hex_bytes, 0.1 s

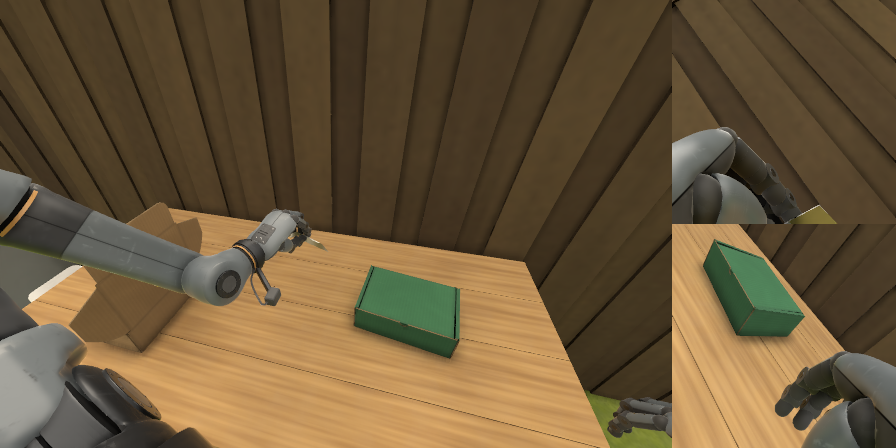R 464 511 114, -2 100 4, -26 -5 96, 63, tips 17 7 124, 27 86 125, 6 86 125, -16 86 121. L -75 375 474, 37 65 66, -33 76 -57, 0, tips 17 -41 122, 24 -52 124, 6 -54 123, -13 -49 119. Base. Head 30 36. Camera 664, 0 59 81, 100 0 0

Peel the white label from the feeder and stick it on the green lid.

7FE7FB8048008008005938008008008008008008008008008008008008057FD800800800800FFF8008008008008008008008008008008008008C480387C800800
